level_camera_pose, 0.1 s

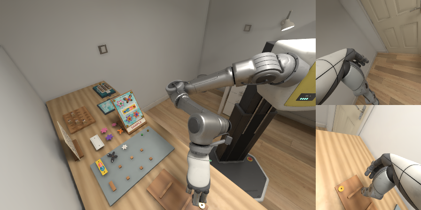R 117 520 174, 0 100 1, -24 1 -97, 35, tips 14 25 135, 25 76 135, 6 77 135, -11 43 71. L 1035 238 8, 0 100 0, -2 0 100, 104, tips 9 10 133, 25 -112 135, 7 -113 135, -11 -113 131. Base. Camera 712, -3 63 78, 100 4 0
R529630294500600501476501403035t500500500i500500500m500500500r500500500 L759560252500600500498500600104t500500500i500500500m500500500r500500500 B500500500

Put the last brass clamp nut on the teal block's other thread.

R535642293500600500470500405035
